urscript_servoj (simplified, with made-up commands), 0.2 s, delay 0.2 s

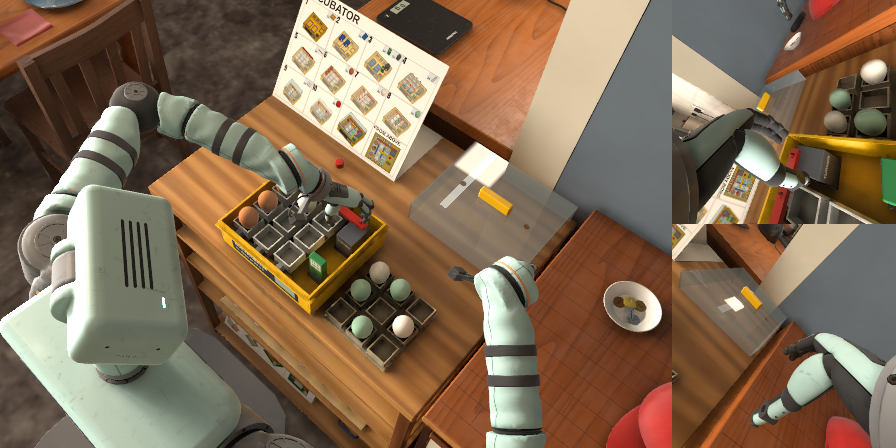R joints 52 60 -29 103 83 -100 71, 561 -280 1045, 0 0 -100, 100 0 0, 81, tips 12 -9 103, 18 87 105, 3 88 105. L joints 85 53 -84 106 72 -50 60, 520 56 978, 5 -4 -100, -77 63 -7, 54, tips 13 -6 105, 18 -73 105, 3 -72 105. Torso joints 281. Base. Camera 6 -380 1999, 40 37 -84, 68 -74 0
right: servoj([0.9157, 1.0402, -0.5050, 1.7948, 1.4471, -1.7412, 1.2478])
right: rq_move(0)
right: set_thumb([0.012, -0.009, 0.103])
right: set_index([0.018, 0.087, 0.105])
right: set_middle([0.003, 0.088, 0.105])
left: servoj([1.4879, 0.9265, -1.4701, 1.8445, 1.2588, -0.8769, 1.0398])
left: rq_move(84)
left: set_thumb([0.013, -0.006, 0.105])
left: set_index([0.018, -0.073, 0.105])
left: set_middle([0.003, -0.072, 0.105])
set_torso([0.281])
set_base([0.000, 0.000, 0.0000])

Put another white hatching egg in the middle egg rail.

right: servoj([0.9154, 1.0402, -0.5049, 1.7956, 1.4481, -1.7411, 1.2486])
right: set_index([0.018, 0.087, 0.104])
left: servoj([1.5545, 0.6354, -1.4875, 1.6562, 1.3052, -1.0369, 1.2123])
left: rq_move(78)
left: set_thumb([0.013, -0.005, 0.105])
left: set_middle([0.003, -0.073, 0.105])
set_base([0.000, 0.000, 0.0002])
